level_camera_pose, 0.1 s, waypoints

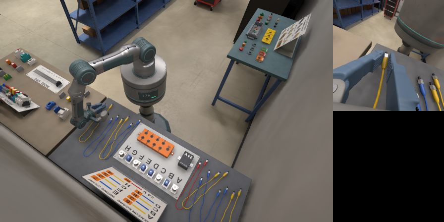R -412 1199 816, 41 42 81, 90 -5 -43, 12. Base. Camera 1254, 4 84 55, 100 -5 0
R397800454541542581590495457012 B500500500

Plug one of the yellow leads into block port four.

R400793452541543580590495457000 B500499500
